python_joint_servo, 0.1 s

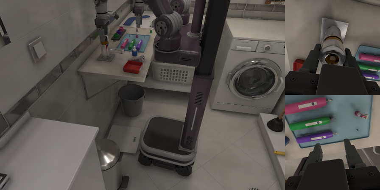R joints 20 5 34 109 0 31 -25, 356 -295 1006, 0 0 -100, 10 -99 0, 54. L joints -23 38 14 80 -1 48 30, 493 5 1002, 0 1 -100, 10 -99 -1, 54. Torso joints 762. Base. Camera -89 1100 1491, 23 -76 -62, -96 -29 1
right.servo_j([0.343, 0.091, 0.599, 1.911, -0.002, 0.535, -0.444])
right.gripper.move(0.054)
left.servo_j([-0.406, 0.669, 0.236, 1.398, -0.014, 0.837, 0.517])
left.gripper.move(0.054)
torso.move(0.762)
base.move(0.000, 0.000, 0.000)

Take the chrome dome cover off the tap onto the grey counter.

right.servo_j([0.343, 0.093, 0.598, 1.909, -0.002, 0.536, -0.443])
left.servo_j([-0.405, 0.634, 0.209, 1.392, -0.013, 0.906, 0.515])
left.gripper.move(0.045)
